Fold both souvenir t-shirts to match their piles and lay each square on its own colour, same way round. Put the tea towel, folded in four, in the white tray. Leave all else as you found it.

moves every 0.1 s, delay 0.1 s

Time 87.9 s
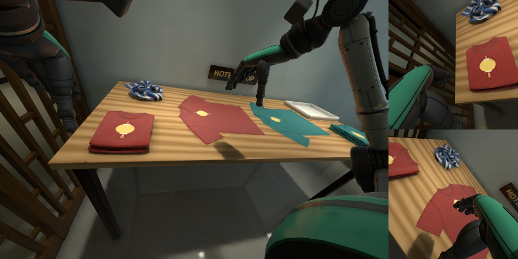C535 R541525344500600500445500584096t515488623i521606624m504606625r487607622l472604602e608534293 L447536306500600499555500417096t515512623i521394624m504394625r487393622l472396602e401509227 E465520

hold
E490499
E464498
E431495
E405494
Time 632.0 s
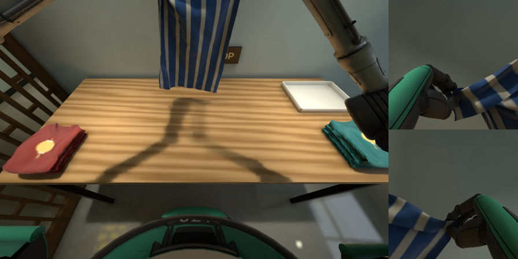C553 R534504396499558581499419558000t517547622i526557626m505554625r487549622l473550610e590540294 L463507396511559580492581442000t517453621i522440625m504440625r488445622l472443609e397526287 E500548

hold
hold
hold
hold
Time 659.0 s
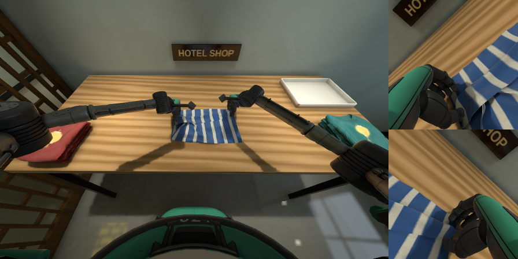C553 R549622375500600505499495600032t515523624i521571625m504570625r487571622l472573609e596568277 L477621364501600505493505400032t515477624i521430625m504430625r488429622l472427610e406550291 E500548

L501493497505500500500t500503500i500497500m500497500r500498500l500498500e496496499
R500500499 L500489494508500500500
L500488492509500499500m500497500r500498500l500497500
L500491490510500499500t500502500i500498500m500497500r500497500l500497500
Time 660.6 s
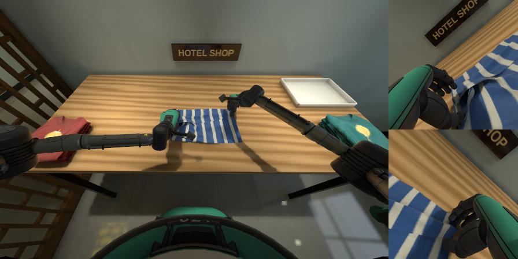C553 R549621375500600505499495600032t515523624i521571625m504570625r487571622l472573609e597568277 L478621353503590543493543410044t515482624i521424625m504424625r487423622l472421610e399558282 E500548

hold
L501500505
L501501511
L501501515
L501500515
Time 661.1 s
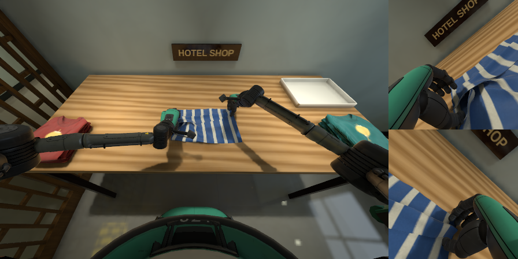C553 R549621375500600505499495600032t515523624i521571625m504570625r487571622l472573609e597568277 L478622356503591542493542410044t515482624i521424625m504424625r487423622l472421610e401558283 E500548

L501499514
L501499512t500497500i500502500m500503500r500503500l500501500
L500498506t500495500i500505500m500505500r500505500l500503500
L500497500i500507500r500505500l500506500
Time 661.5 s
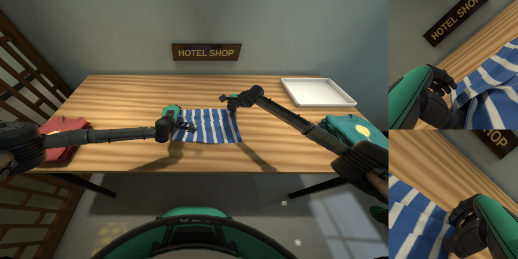C553 R549622375500600505499495600032t515523624i521571625m504570625r487571622l472573609e596568277 L478622361503591542493542410041t515481624i521425625m504426625r487425622l472421610e403558284 E500548

L500497497t500496500i500504500m500505500r500505500l500509500
L499497496t500494500i500506500m500507500r500505500l500505500
L499497496t500490500m500505500r500506500l500504500e498496500
L499498496t500496500i500504500m500505500r500506500l500505500
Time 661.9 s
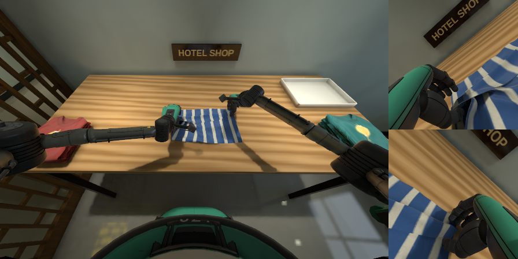C553 R549621375500600505499495600032t515523624i521571625m504570625r487571622l472573609e596568277 L478620360503590542493543410027t515475624i521432625m504433625r488432622l472429610e402557284 E500548

L500498496t500496500i500505500m500505500r500506500l500505500
L500499495t500496500m500505500r500506500l500506499
Lt500496500i500505500m500505500r500506500l500506499
Lt500496500i500505500m500505500r500505500l500506500
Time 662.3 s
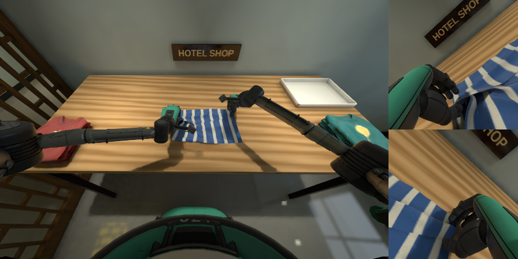C553 R549622375500600505499495600032t515523624i521571625m504570625r487571622l472573609e596568277 L478620359503590543493543410015t515468624i521437625m504439625r487439622l472436609e401557284 E500548

L500500500t500496500i500505500m500505500r500506500l500505500
Lt500496500i500505500m500505500r500506500l500505500
Lt500495500i500505500m500505500r500506500l501505500
Lt500495500i500505500m500505500r500506500l501505500
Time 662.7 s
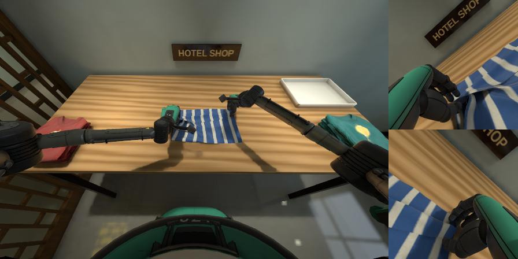C553 R549622375500600505499495600032t515523624i521571625m504570625r487571622l472573609e596568277 L478620359503590542493543410005t515464624i521443625m504445625r487446622l472443609e401557284 E500548

Lt500495500i500505500m500505500r500506499l500505500
Lt500495500i500506500m500506500l500505500
Lt500493500i500507499l500504500
Lt500492499
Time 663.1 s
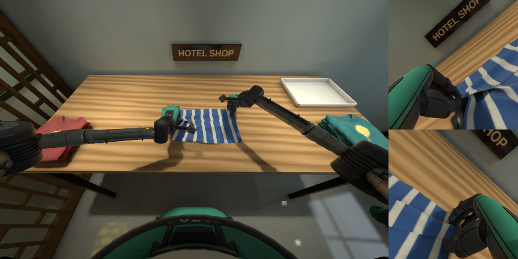C553 R549622375500600505499495600032t515523624i521571625m504570625r487571622l472573609e596568277 L478620359503590542493543410000t515461626i521447626m503450626r487453621l472449609e401557284 E500548

Lt500491497i499507498m501504498
Lt502480493i498513495m501507496
Lt503470488i497518493m501509495
Lt503467486i498517492m501509495
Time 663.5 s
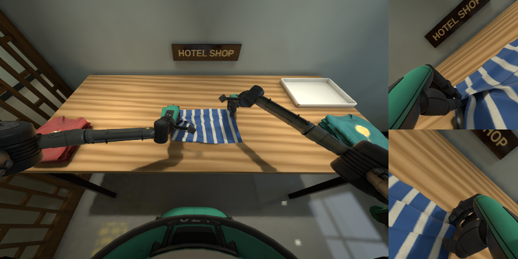C553 R549622375500600505499495600032t515523624i521571625m504570625r487571622l472573609e596568277 L478620359503590542493543410000t515460626i522450626m504452626r487453621l472451609e401557284 E500548

hold
Lt503470487
hold
hold
hold
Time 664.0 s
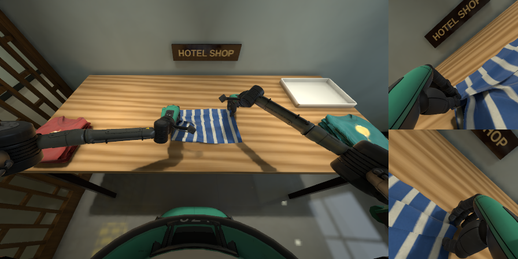C553 R549622375500600505499495600032t515523624i521571625m504570625r487571622l472573609e596568277 L478620359503590542493543410000t514457625i520449626m503452626r487453621l472451609e401557284 E500548

L500496501499500500500
L499491502498500500500
L499486505496500500500
L498484507494500500500
L498483511494500500500
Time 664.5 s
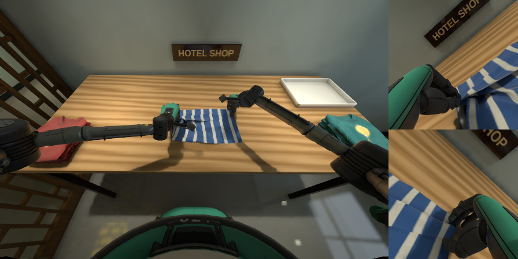C553 R549622375500600505499495600032t515523624i521571625m504570625r487571622l472573609e596568277 L478616360503592539493539408000t514457625i521449626m503452626r487453621l472451609e400554285 E500548

L497485513494500501500
L498487515493500501500
L498489517493500500500e505486509
L498493518493500500500
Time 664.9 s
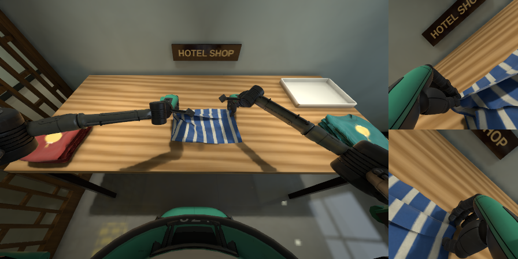C553 R549622375500600505499495600032t515523624i521571625m504570625r487571622l472573609e596568277 L477610366502596529493529405000t514457625i521449626m503452626r487453621l472451609e402549288 E500548

L497498518493499501500
L497503518493499501500
L498506518494499500500
L498508518494499500500
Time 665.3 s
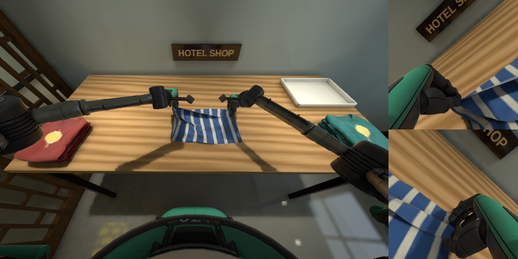C553 R549622375500600505499495600032t515523624i521571625m504570625r487571622l472573609e596568277 L476611373501598519494519402000t514456625i521449626m503451626r487453621l472451609e406547292 E500548

L498509516494499500500
L499511514495499500500
L499513512496499501500
L499512509497499501500
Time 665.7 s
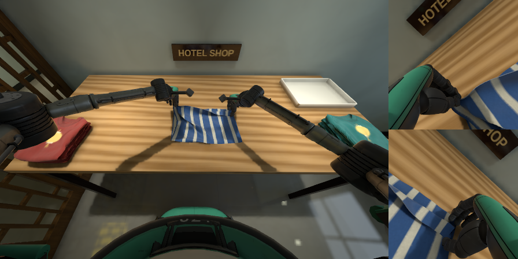C553 R549622375500600505499495600032t515523624i521571625m504570625r487571622l472573609e596568277 L475615379501599511495511401000t514456625i521449626m503451626r487453621l472451609e412548295 E500548

L499509505498499500500
L500505502
hold
hold
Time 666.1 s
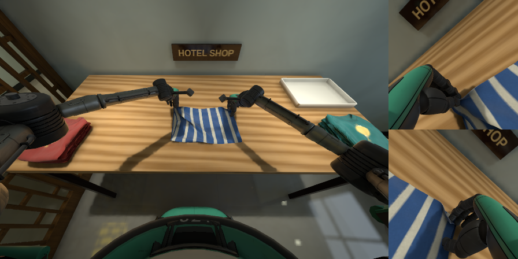C553 R549622375500600505499495600032t515523624i521571625m504570625r487571622l472573609e596568277 L475619381501600508496508400000t514456625i521449626m503451626r487453621l472451609e414549295 E500548

hold
L499501502
L499504504499500500500
L499507506e507499504
L499508506498500501500
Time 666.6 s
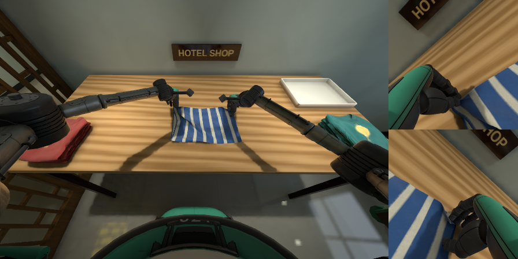C553 R549622375500600505499495600032t515523624i521571625m504570625r487571622l472573609e597568277 L475620383501600508496508400000t514456625i521449626m503451626r487453621l472451609e416549296 E500548

L498506506
L499504505499500500500t504473488
L499502505t503481492i499512495m502504497r500496501l499497500
L500501505t502491496i500507497m501502498r500497500l500498500
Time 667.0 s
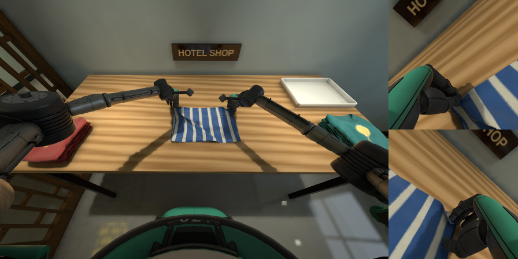C553 R549621375500600505499495600032t515523624i521571625m504570625r487571622l472573609e596568277 L474622385500600506496506400000t514456625i521449626m503451626r487453621l472451609e419549297 E500548

L500500506t501505499i501494500m501494499r500492500l500494500
L501499506t501502499i500500499m501498499r500497500l500497500
L500499506t501509500i499495499m501492500r500493500l500494500
L500499506t500514500i499490499m501487500r500492500l500491500
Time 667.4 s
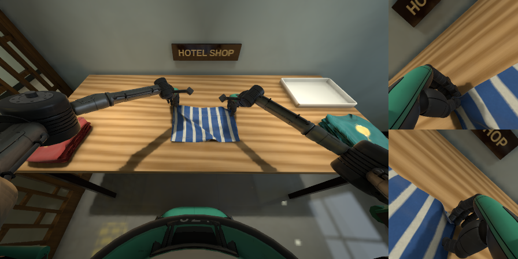C553 R549621375500600505499495600032t515523624i521571625m504570625r487571622l472573609e597568277 L474622387500600506496506400000t515459624i521445626m504447625r487447621l472446609e421549298 E500548

Lt500520499i500483498m500482499r500487500l500487500
Lt500515500i500485500m500486500r500484500l500485500
Lt500508500r500490500l500490500
Li500497501r500494500l500493500
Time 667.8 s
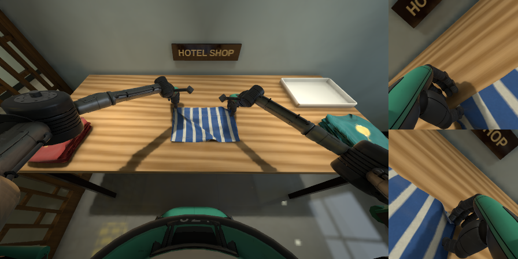C553 R549621375500600505499495600032t515523624i521571625m504570625r487571622l472573609e597568277 L474622389500600506496506400034t515478624i521429624m504429625r487431621l472430609e422549298 E500548

Lt500499500i500501500m499500500
R500497502t500494500i500505500m500506500r500506500l500506500 L500497502t500504500i500496500m500496500r500495500l500494500
R500492505i500506500 L500492505r500495500
R500485505501501500500e500492505 L501485506
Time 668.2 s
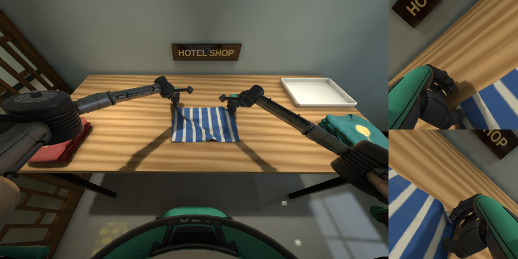C553 R549621375500600505499495600038t515520624i521573625m504573625r487574622l472576609e596567278 L474621389500600506496506400039t515480624i521426625m504426625r487426621l472423609e422549298 E500548

R500479502500502500500 L502478503500501500500
R501475497500503500500 L503474500500503500500
R502475493500505500500 L505473498500505500500
R502476489500507499500 L508475496500507500500
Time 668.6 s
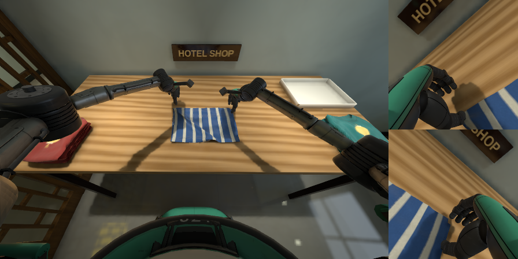C553 R549612376500600505502495600044t515517624i521577625m504576625r487577622l472579609e598565278 L475613391500600506493506400044t515483624i521423625m504424625r487423621l472422609e421545299 E500548

R502478485500508500500 L512477494500509500500
R503481481499510500500 L516480491499509500500
R504484479499511500500 L519482489499510500500
R503488481499509500500 L517486490500509500500e499491502
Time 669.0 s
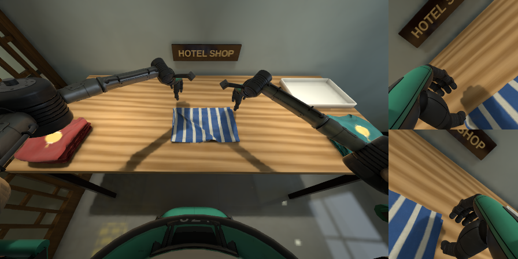C553 R550603369501600505516495599044t515517624i521577625m504576625r487577622l472579609e601563276 L481604388501600505481505402044t515483624i521423625m504424625r487423621l472422609e419542299 E500548

R502492484499507500500 L513491492500507500500
R501495490499505500500 L508496495499504500500
R500498496
L501500500
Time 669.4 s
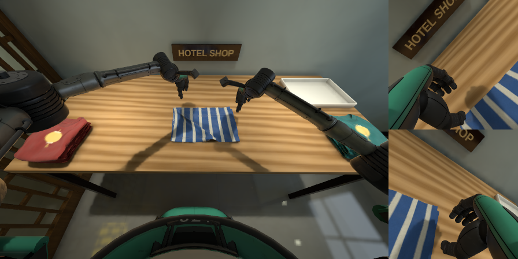C553 R551600363501600505525495597044t515517624i521577625m504576625r487577622l472579609e603563275 L486600385501600505472505404044t515483624i521423625m504424625r487423621l472422609e419540299 E500548

hold
hold
R495500497 L497500499500503500500
R488500494499501500500 L492500499500506500500
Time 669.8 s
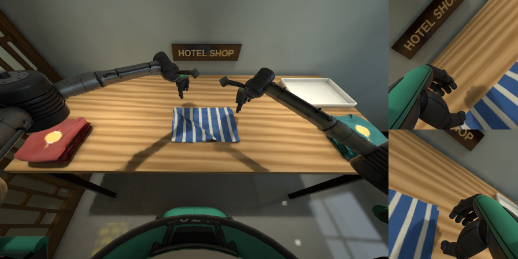C553 R550600363501600504525495597044t515517624i521577625m504576625r487577622l472579609e602563275 L485600385501600504471505404044t515483624i521423625m504424625r487423621l472422609e418540299 E500548

R478501489499503500500e491503507 L485501498500509499500
R468502486500503501500 L479502496500513499500
R463502484501503501500 L476502495500515499500
R461503483500504501500 L477502495499516499500
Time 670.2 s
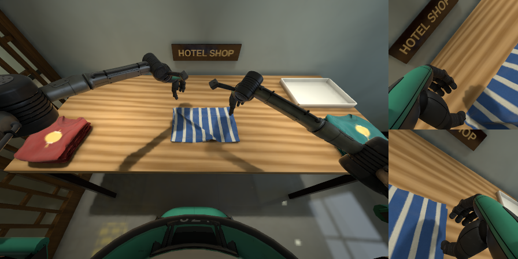C553 R538601357500600504529496596044t515517624i521577625m504576625r487577622l472579609e597566278 L478601383503600504455505411044t515483624i521423625m504424625r487423621l472422609e411541296 E500548

R460503483500504501500 L478502495499516499500
R460503484500503501500 L478503495499516499500
R460503486500503501500e473508512 L479502494499516499500
R459503486500504501500e470507513 L479503494499516499500
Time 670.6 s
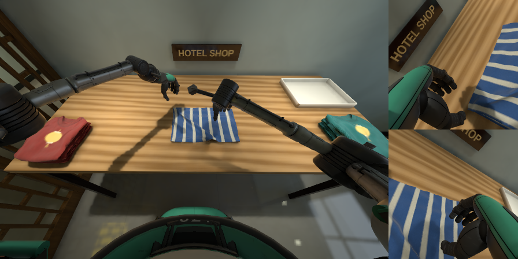C553 R521603351499600504534496594044t515517624i521577625m504576625r487577622l472579609e586571283 L469602381505600501435504424044t515483624i521423625m504424625r487423621l472422609e406543292 E500548

R459503487500504501500e468507511 L480502494500516500500
R458503487500504501500e465507510 L481503493499516500500
R458503488500504501500 L482502492499516499500
R457503488500503501500 L483503491499516499500
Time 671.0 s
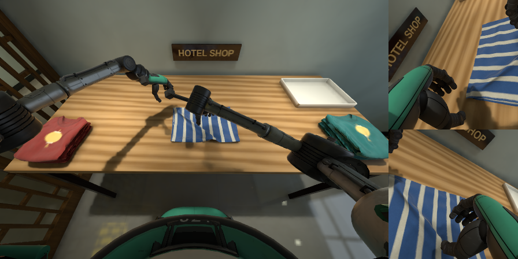C553 R503604346498600505540496592044t515517624i521577625m504576625r487577622l472579609e571573287 L461603378506600499419504441044t515483624i521423625m504424625r487423621l472422609e404546290 E500548

R457502489500503501500 L483502491499516500500
R457502489500503501500 L484503490499516500500
R457503490500503501500 L485502490499516500500
R457503491500503501500e460497502 L485502490499515500500
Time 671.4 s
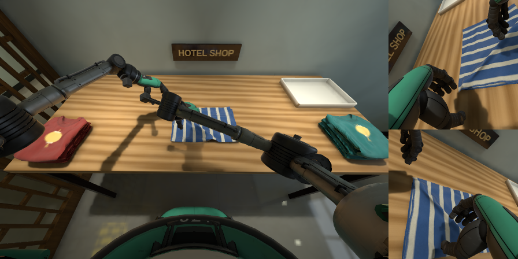C553 R485605341497600505544497590044t515517624i521577625m504576625r487577622l472579609e554575288 L454604374506600497408504462044t515483624i521423625m504424625r487423621l472422609e404547290 E500548

R462502492501503501500e466492503 L488502491499513500500
R471501494501503501500e475489505 L491502493499510500500
R483501497e486491504 L495501496499506500500
R493500499e495496502
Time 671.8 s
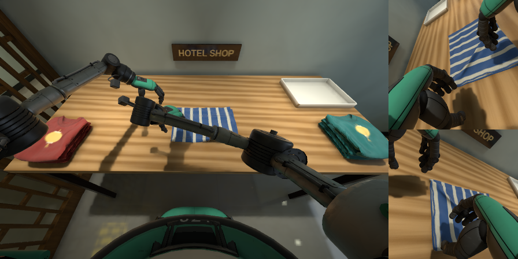C553 R472606339496600506548497588044t515517624i521577625m504576625r487577622l472579609e543571290 L450605371506600495403504476044t515483624i521423625m504424625r487423621l472422609e405548290 E500548

hold
hold
hold
B500500496
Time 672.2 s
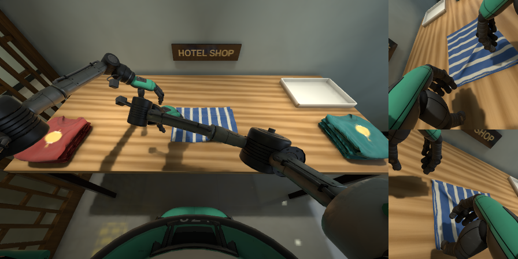C553 R471606339496600506548497588044t515517624i521577625m504576625r487577622l472579609e543571290 L450605371506600494403504476044t515483624i521423625m504424625r487423621l472422609e405548291 E500548

B501500486
B502499473
B502498459
L502500500500501501500 B503498447
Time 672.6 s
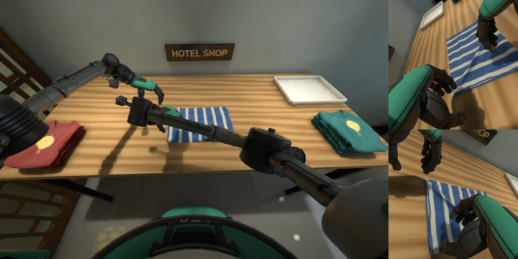C553 R472606339496600506548497588044t515517624i521577625m504576625r487577622l472579609e543571290 L450605371506600494403504476044t515483624i521423625m504424625r487423621l472422609e406548291 E500548

B504498437
L500499500500500500500 B505497430
B505497426
B505497424
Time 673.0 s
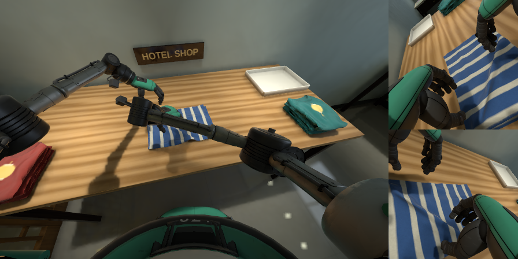C553 R471606339496600506548497588044t515517624i521577625m504576625r487577622l472579609e543571290 L450605371506600494403504476044t515483624i521423625m504424625r487423621l472422609e405548291 E500548

B504497425
B504497429
B504498435
B504498444
